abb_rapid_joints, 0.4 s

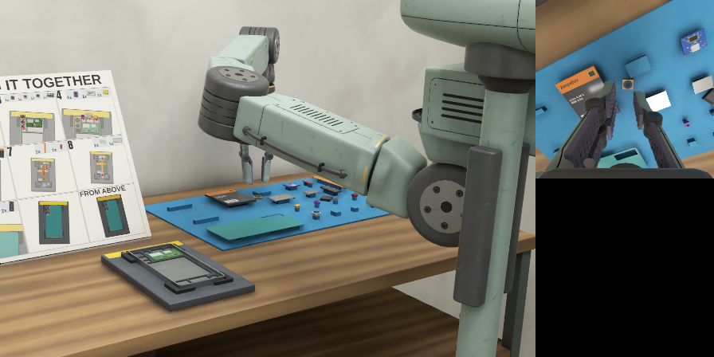R joints -18 102 87 74 78 97 157, 793 -206 58, -1 0 -100, -56 -83 1, 21. Torso joints 618. Base. Camera -332 943 477, 67 -70 -26, -72 -70 3
MoveAbsJ [-17.7,102.4,86.7,73.5,78.4,97.1,157.4], vmax, fine, tool0;
g_MoveTo 21.5;
Set_torso [617.7];
Set_base [0.0,0.0,0.0];

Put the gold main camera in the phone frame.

MoveAbsJ [-16.2,101.0,87.9,72.7,80.0,95.3,158.1], vmax, fine, tool0;
